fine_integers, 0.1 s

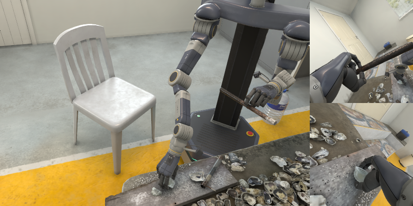R 682 -96 49, 4 9 -100, 98 -20 2, 40, tips 15 18 125, 24 73 125, 6 74 126, -10 41 64, -22 40 58. L 449 108 389, 66 -29 -69, -63 27 -72, 2, tips 18 -36 105, 20 -61 107, 6 -45 63, -10 -43 56, -22 -42 50. Camera 1341 105 1021, -72 -32 -61, -45 89 5
68165,-9645,4908,-23998,-19541,-1282,4048,1499,1833,12473,2392,7313,12548,612,7448,12562,-971,4087,6403,-2150,3979,5784,44947,10807,38889,-13994,21314,-9099,209,1805,-3587,10547,1972,-6113,10671,635,-4478,6295,-1008,-4322,5555,-2204,-4211,5041

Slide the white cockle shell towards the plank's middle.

67943,-8734,5120,-23991,-19540,-1283,3761,1503,1981,12461,2385,7290,12536,613,7389,12536,-973,4088,6411,-2128,3980,5792,44879,10803,38995,-13993,21320,-9086,13,2067,-5589,9336,2164,-4297,9456,635,-4429,6337,-1037,-4260,5579,-2166,-4212,5032
